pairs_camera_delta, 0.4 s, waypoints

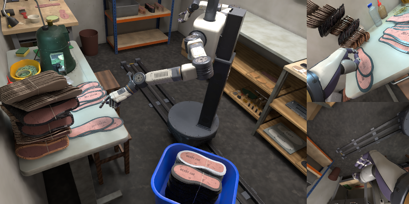R 253 -805 2219, -72 -21 66, 18 87 47, 21, tips 15 29 124, 21 65 126, 4 65 126, -13 66 122, -28 67 109. L -223 33 1278, -33 80 51, 84 0 55, 0, tips 32 -78 95, 28 -110 122, 5 -40 64, -10 -38 58, -22 -37 55. Base. Camera 1706, 6 -76 -65

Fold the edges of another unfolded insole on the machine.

R: position x=+1 y=+0 z=+0 grip=+1 thumb thumb_x=+0 thumb_y=+0 thumb_z=+0 index index_x=+0 index_y=+0 index_z=+0 ring ring_x=+0 ring_y=+0 ring_z=+0 little little_x=+0 little_y=+0 little_z=+0 | L: position x=-47 y=+55 z=+25 rotation rx=+0.0 ry=-1.7 rz=-0.9 thumb thumb_x=+0 thumb_y=+0 thumb_z=+0 index index_x=+0 index_y=-1 index_z=+0 middle middle_x=+0 middle_y=+0 middle_z=+0 ring ring_x=+0 ring_y=+0 ring_z=+0 little little_x=+0 little_y=-1 little_z=-1 | base forward=+0 left=+0 turn_left=+0.0
